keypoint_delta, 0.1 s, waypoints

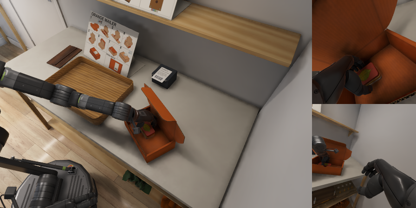R -224 692 153, 41 78 46, 86 -50 9, 42, tips 15 19 124, 21 75 125, 4 76 125, -12 76 122, -27 78 109. L -42 859 525, 0 100 0, -87 0 -50, 61, tips 15 -9 124, 21 -85 125, 4 -84 125, -13 -85 122, -27 -85 109. Base. Camera 894, 1 78 62, 100 -1 0

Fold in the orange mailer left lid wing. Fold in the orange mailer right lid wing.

R500500499497503500504498501t500500500i500500500m500500500r500500500l500500500 L500498500496500498504500503t500501500i500499500m500499500r500499500l500497500 B500500500
